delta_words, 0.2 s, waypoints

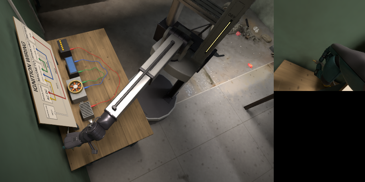R -218 1020 101, -19 98 -5, -95 -19 -24, 0, tips 17 38 104, 19 57 103, 7 33 70, -8 29 64, -17 31 57. Base. Camera 2019, 13 91 40, 99 -14 0

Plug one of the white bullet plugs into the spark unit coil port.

R up 100 near 20 tipnear 2 ccw 2 tipleft 4t503517488i504485490m500500500r500500499l501500501 B499500500
